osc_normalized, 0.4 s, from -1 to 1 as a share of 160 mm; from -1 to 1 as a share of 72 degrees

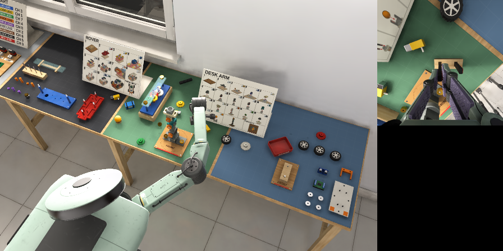R 847 -93 90, 0 1 -100, -83 -56 -1, 8. Base. Camera -127 -519 1669, 51 26 -82, 41 -91 -3

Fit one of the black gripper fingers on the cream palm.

[0.001, 0.000, 0.559, 0.000, 0.000, 0.000, 0.99, 0.000, 0.000, 0.000]
